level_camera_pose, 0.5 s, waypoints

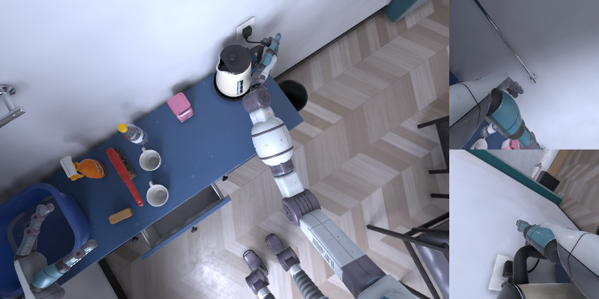R 115 896 569, -48 -2 88, 84 28 47, 0, tips 83 118 99, 33 101 129, 7 105 137. L -372 577 -103, 55 6 83, 84 -3 -55, 119, tips 21 13 152, 30 -130 154, 6 -130 154. Camera 1855, 0 99 14, 100 0 0
R529724392452498588584528547000t500500500i500500500m500500500 L407644224555506583584497445119t500500500i500500500m500500500

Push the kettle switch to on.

R543723381452498588584528547000
